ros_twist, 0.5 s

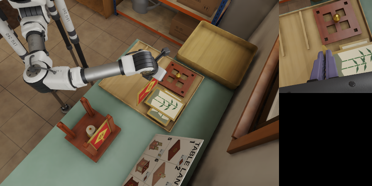R 759 284 170, -9 49 -87, 97 24 4, 4. Base. Camera 1050 -83 875, -33 31 -89, 62 78 4

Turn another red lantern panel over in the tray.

twist: {linear: {x: 0.001, y: 0.000, z: -0.022}, angular: {x: 0.04, y: 0.09, z: 0.09}}
gripper: {position: 0.000}
cmd_vel: {linear: {x: 0.000, y: 0.000}, angular: {z: 0.000}}
